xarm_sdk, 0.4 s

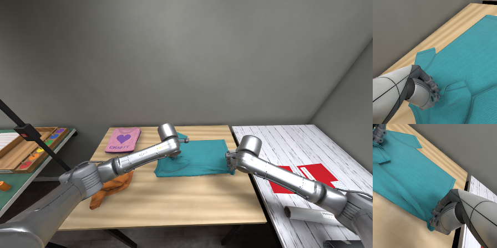R 525 -252 30, -31 0 -95, 95 0 -31, 0, tips 19 49 132, 23 63 136, 6 59 135, -11 59 131. L 611 52 32, -31 0 -95, -95 0 31, 0, tips 19 -50 131, 25 -63 136, 6 -59 135, -12 -58 131. Base. Camera 141 -4 676, 76 -2 -65, -3 -100 0
right.set_servo_cartesian([525.3, -252.2, 30.4, -161.8, 0.1, 90.3])
right.set_gripper_position(0)
right.move_thumb(18.5, 49.1, 131.6)
right.move_index(22.6, 63.1, 136.1)
right.move_middle(5.8, 59.3, 134.6)
right.move_ring(-11.2, 58.6, 131.1)
left.set_servo_cartesian([611.2, 52.2, 32.2, 161.8, 0.2, -90.0])
left.set_gripper_position(0)
left.move_thumb(18.8, -50.4, 131.4)
left.move_index(24.5, -63.5, 136.3)
left.move_middle(6.0, -58.6, 135.2)
left.move_ring(-11.6, -58.0, 131.1)
base.move(0.0, 0.0, 0.0)

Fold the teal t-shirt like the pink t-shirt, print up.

right.set_servo_cartesian([529.5, -252.8, 30.2, -169.8, 0.3, 90.3])
right.set_gripper_position(123)
right.move_thumb(15.7, 35.3, 134.3)
right.move_index(25.1, 65.0, 135.4)
right.move_middle(6.5, 65.3, 135.3)
right.move_ring(-11.2, 65.7, 131.1)
left.set_servo_cartesian([616.4, 52.9, 31.0, 169.7, 0.1, -90.0])
left.set_gripper_position(119)
left.move_thumb(15.8, -35.7, 133.9)
left.move_index(24.4, -64.4, 135.2)
left.move_middle(6.1, -65.5, 135.1)
left.move_ring(-11.6, -65.2, 131.1)
base.move(-0.2, 0.2, 0.0)
